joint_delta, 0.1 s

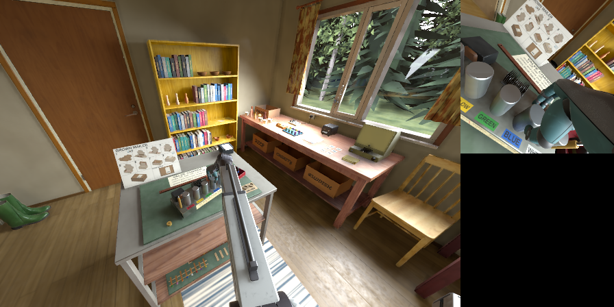R joints 30 93 159 23 -64 -40, 712 -292 132, 0 0 -100, 100 9 0, 39, tips 15 18 122, 23 71 123, 6 72 123, -8 29 65, -17 31 57. Torso joints 588. Base. Camera 24 114 797, 67 -54 -51, -63 -78 0

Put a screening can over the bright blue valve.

R500500500500500500516t500493500i500512499m500510500r499499506l499500507 B500500500
